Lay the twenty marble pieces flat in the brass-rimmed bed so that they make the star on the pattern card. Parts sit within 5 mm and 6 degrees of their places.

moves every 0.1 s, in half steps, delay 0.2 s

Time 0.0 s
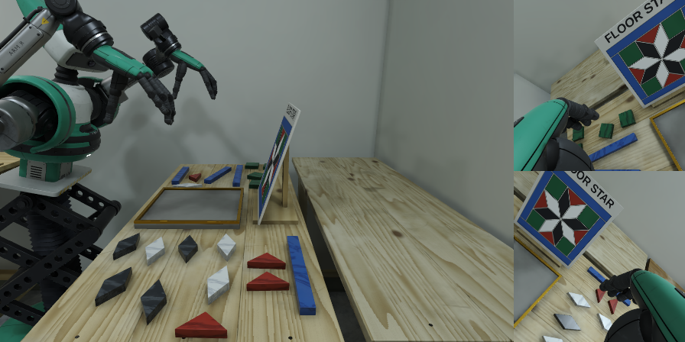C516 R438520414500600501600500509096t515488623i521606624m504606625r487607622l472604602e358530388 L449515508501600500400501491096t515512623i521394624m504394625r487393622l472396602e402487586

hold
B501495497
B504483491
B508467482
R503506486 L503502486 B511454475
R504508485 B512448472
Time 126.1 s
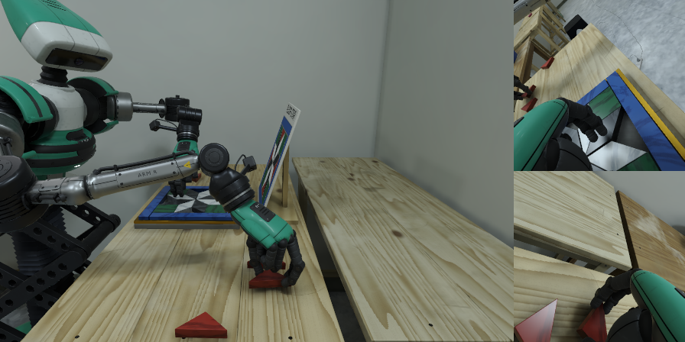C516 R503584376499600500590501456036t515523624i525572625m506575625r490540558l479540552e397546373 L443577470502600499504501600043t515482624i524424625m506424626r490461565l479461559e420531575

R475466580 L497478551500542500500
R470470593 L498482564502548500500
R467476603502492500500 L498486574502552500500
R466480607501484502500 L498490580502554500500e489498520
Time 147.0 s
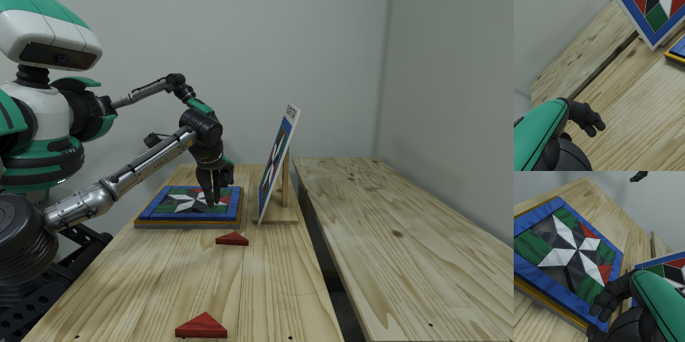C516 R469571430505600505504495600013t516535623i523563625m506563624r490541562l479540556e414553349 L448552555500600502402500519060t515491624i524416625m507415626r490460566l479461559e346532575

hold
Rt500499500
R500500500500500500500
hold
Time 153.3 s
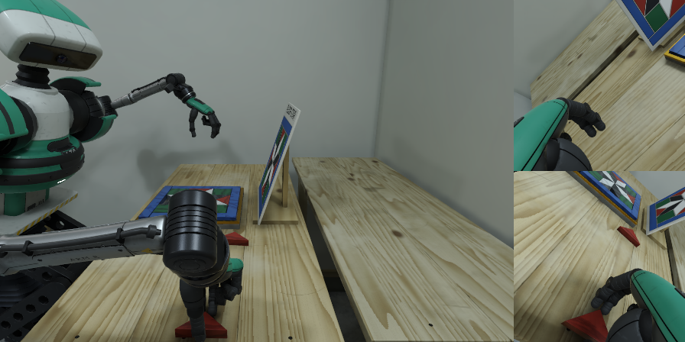C516 R477586349499600500505500600035t515522625i524572625m506572626r490540566l479539559e399547334 L448552555500600502402500519060t515491624i524416625m507415626r490460566l479461559e346532575

Rt501507498i499498499m500498498r500500499
Rt501512497i499495499m500495498r500500497l500500497
Rt501513497i499494499
Rt500509498i500495499r500500497
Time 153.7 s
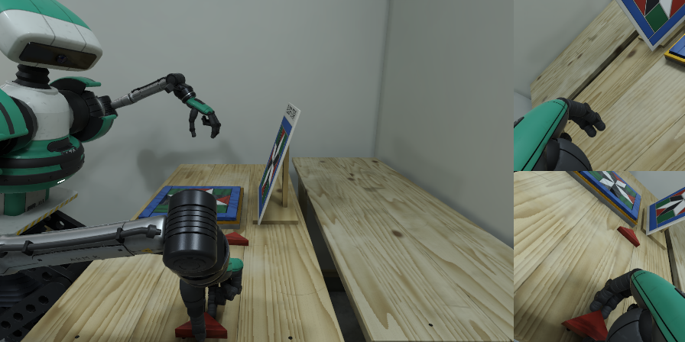C516 R477586349499600500505500600029t515524625i524568625m506567625r490540566l479539559e399547334 L448552555500600502402500519060t515491624i524416625m507415626r490460566l479461559e346532575

R498492500r500500497l501501498
R498484501l501501498
R498476508r500500497l500501498
R496472517500500498500
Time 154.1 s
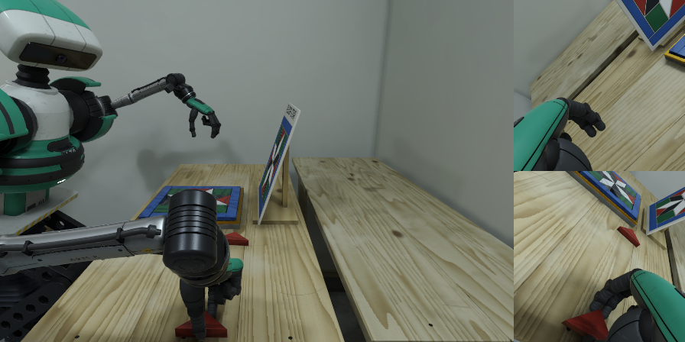C516 R477586349499600500505500600027t515525624i524567625m506567625r490540562l479540556e399547334 L448552555500600502402500519060t515491624i524416625m507415626r490460566l479461559e346532575

R492470537r500501497l500500498e488490491
R487468559500500498500
R481468580502498499500t501509498l500501498
R477472595505498497500
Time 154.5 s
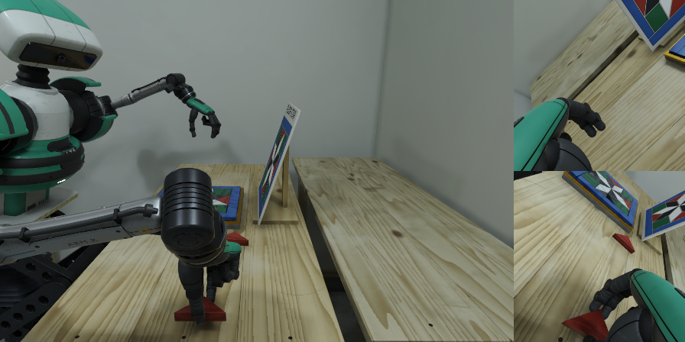C516 R476581353500600501505499600027t515525624i524567625m506567625r490540559l479541553e398546333 L448552555500600502402500519060t515491624i524416625m507415626r490460566l479461559e346532575

R477476604t501510497i499495498r500501499
R476478609503500497500t501512497i499494498m500494498l500500499
R475482613t501513497i498493498r499501499
R475486613505500497500r499501499e510510509
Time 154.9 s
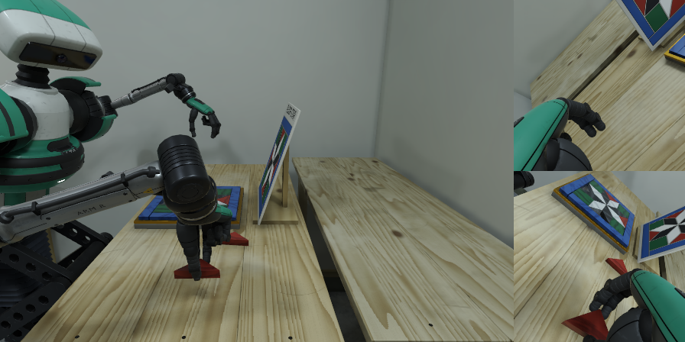C516 R472575372502600502504498600027t515525624i524567625m506566625r490541557l478542552e395547332 L448552555500600502402500519060t515491624i524416625m507415626r490460566l479461559e346532575

R475488613505498497500r500502499e517510513
R475488613505498497500
R475492613
R474494615505500497500
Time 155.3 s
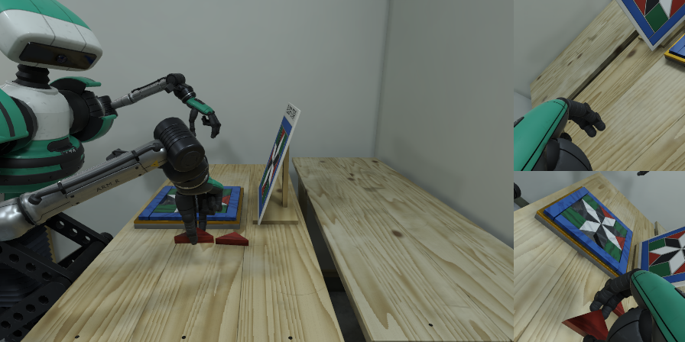C516 R467572395503600503504497600026t515526624i524567625m506566625r490543556l478541551e398549333 L448552555500600502402500519060t515491624i524416625m507415626r490460566l479461559e346532575

R474498615505498497500
R475500611503498497500
R477502604503498497500
R478506593503500497500
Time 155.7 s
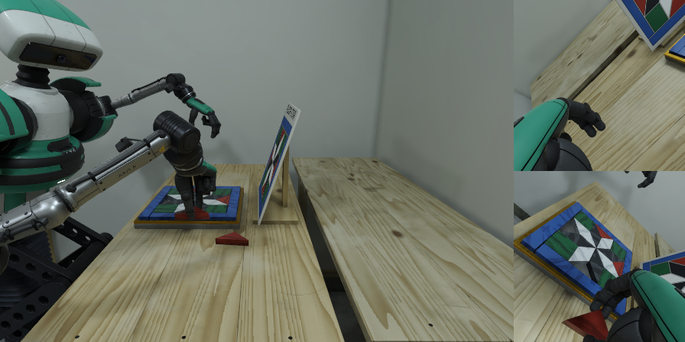C516 R462571419505600505503494600026t515526624i524567625m506566625r490544556l478541551e405553340 L448552555500600502402500519060t515491624i524416625m507415626r490460566l479461559e346532575

R481510576503500497500
R486512561503500497500
R491512543
R493514527502500499500
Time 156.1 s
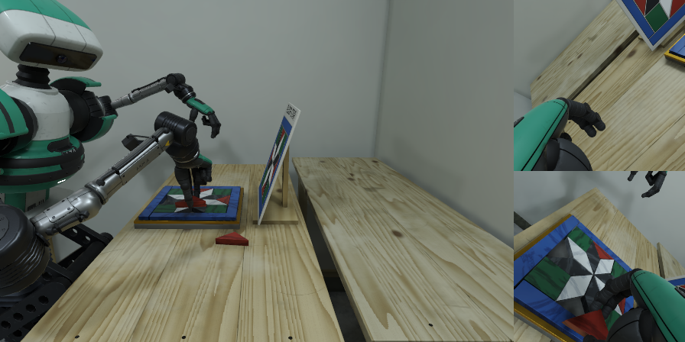C516 R458573438507600506502493600026t515526624i524567625m506566625r490544556l478541551e412557349 L448552555500600502402500519060t515491624i524416625m507415626r490460566l479461559e346532575

R496512515
R499510506
R500506502
hold
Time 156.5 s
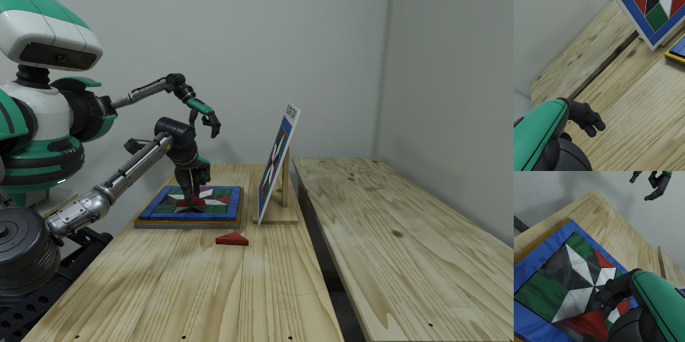C516 R456576445508599508502492600026t515526624i524567625m506566625r490544556l478541551e413559352 L448552555500600502402500519060t515491624i524416625m507415626r490460566l479461559e346532575

hold
hold
R499500498505498497500
R499504498507496496500
R499510498
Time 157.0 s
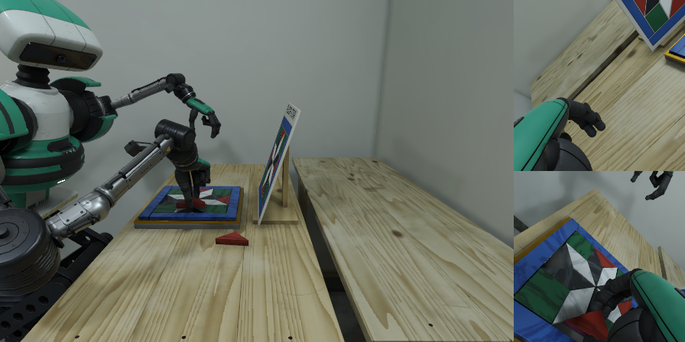C516 R456576446508599508502492600026t515526624i524567625m506566625r490544556l478541551e413560353 L448552555500600502402500519060t515491624i524416625m507415626r490460566l479461559e346532575

R497514497
R491510496e494496490
R485504494497500503500
R490502498491500510500
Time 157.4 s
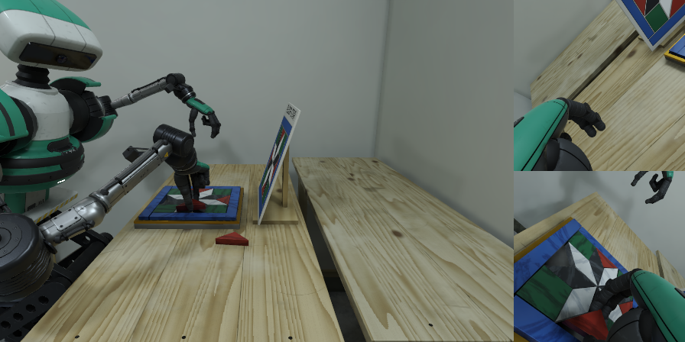C516 R456578445509599511500489599026t515526624i524567625m506566625r490544556l478541551e411561351 L448552555500600502402500519060t515491624i524416625m507415626r490460566l479461559e346532575

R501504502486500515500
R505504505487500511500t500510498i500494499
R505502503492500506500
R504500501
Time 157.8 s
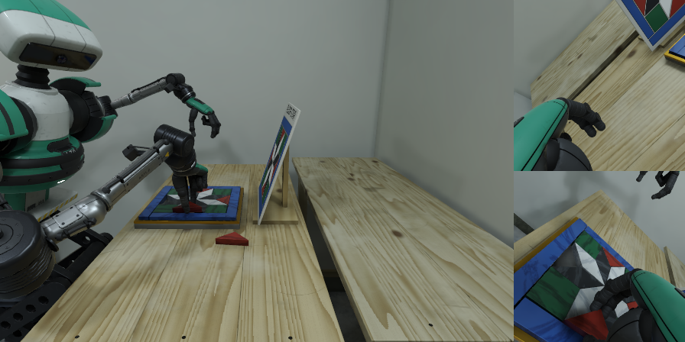C516 R454580445503600506500494600026t515526624i524567625m506566625r490544556l478541551e413560352 L448552555500600502402500519060t515491624i524416625m507415626r490460566l479461559e346532575

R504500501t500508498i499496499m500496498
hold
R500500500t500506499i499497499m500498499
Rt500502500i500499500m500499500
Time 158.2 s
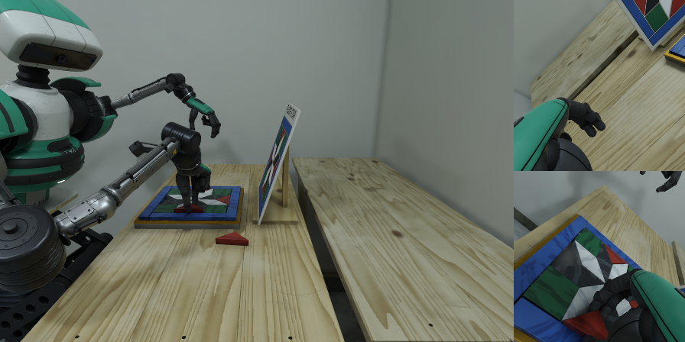C516 R455580445501600502500498600026t515525624i525567625m506566625r490544556l478541551e415559354 L448552555500600502402500519060t515491624i524416625m507415626r490460566l479461559e346532575

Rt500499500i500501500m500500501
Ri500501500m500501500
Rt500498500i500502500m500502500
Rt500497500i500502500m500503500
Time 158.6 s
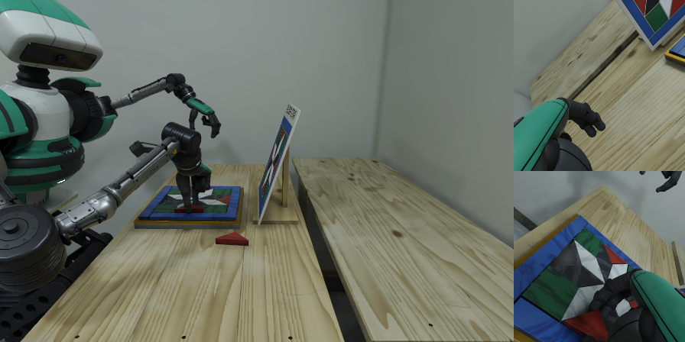C516 R455580445501600502500498600028t515525624i525568625m506567625r490544556l478541551e415559354 L448552555500600502402500519060t515491624i524416625m507415626r490460566l479461559e346532575

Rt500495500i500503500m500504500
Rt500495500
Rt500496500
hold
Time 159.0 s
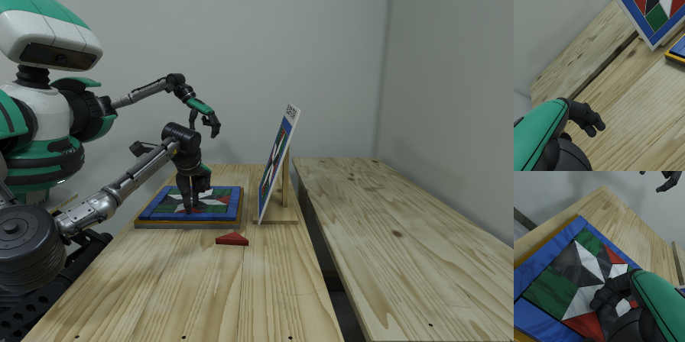C516 R455580445501600502500498600033t514522624i525571625m506570625r490544556l478541551e415559354 L448552555500600502402500519060t515491624i524416625m507415626r490460566l479461559e346532575

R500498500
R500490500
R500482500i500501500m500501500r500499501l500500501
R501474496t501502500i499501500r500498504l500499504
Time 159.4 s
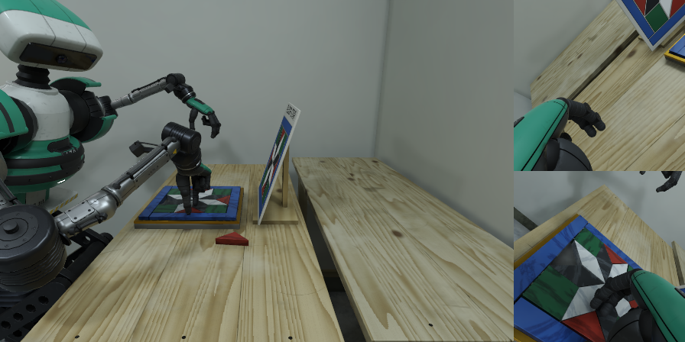C516 R455580445501600502500498600038t514519624i525572625m506571625r490544556l478541551e415559354 L448552555500600502402500519060t515491624i524416625m507415626r490460566l479461559e346532575

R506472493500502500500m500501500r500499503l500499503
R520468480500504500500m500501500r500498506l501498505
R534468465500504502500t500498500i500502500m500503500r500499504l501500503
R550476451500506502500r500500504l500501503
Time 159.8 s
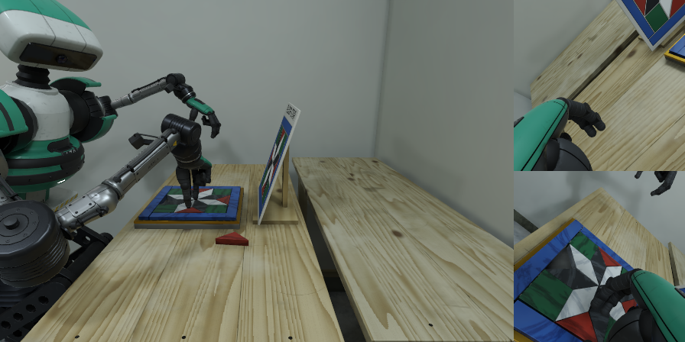C516 R456575444501600502501498600038t515520624i524573625m506573625r490542559l478540554e416557354 L448552555500600502402500519060t515491624i524416625m507415626r490460566l479461559e346532575

R561484439498508501500r500500502l500500502
R569496433498508501500r500500502
R569506431498508501500r500500502
R566516436498506500500r500500502l501500501
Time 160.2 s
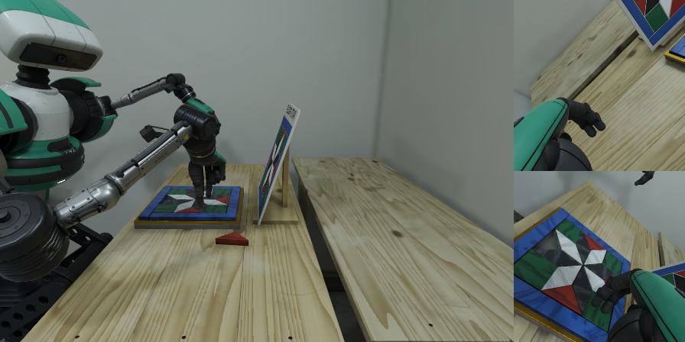C516 R467570433500600502506498600042t515518624i524575625m506575625r490541564l478540558e416554352 L448552555500600502402500519060t515491624i524416625m507415626r490460566l479461559e346532575

R558522443498506500500r500499501
R544526456498506500500l500499501
R533528467498506500500
R522526479
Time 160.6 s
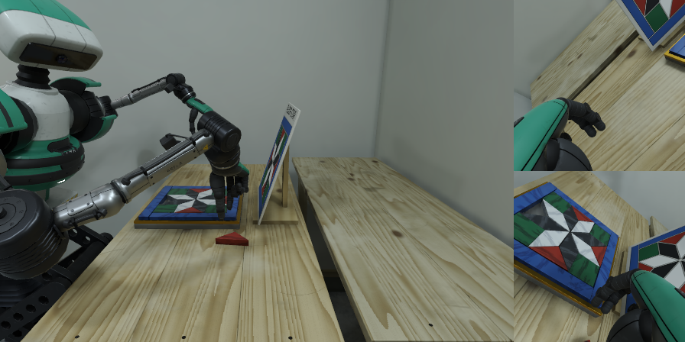C516 R480574421499600501510499599042t515518624i524575625m506575625r490540566l479540559e416552351 L448552555500600502402500519060t515491624i524416625m507415626r490460566l479461559e346532575

R512522487498502500500
R505516495
R502510499
R500504500
